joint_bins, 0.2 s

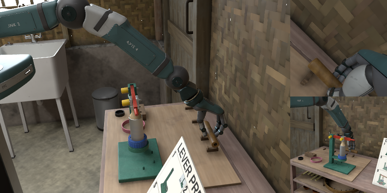R joints -6 74 59 10 -8, 789 83 69, 1 -8 -100, 98 21 -1, 20, tips 15 29 124, 24 64 125, 6 64 125. Torso joints 750. Base. Camera 721 -727 584, -16 89 -42, 99 15 -7

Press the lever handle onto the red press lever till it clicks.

134 121 130 139 147 12 128 128 128 128 128 128 128 128 128 128 128 128 128
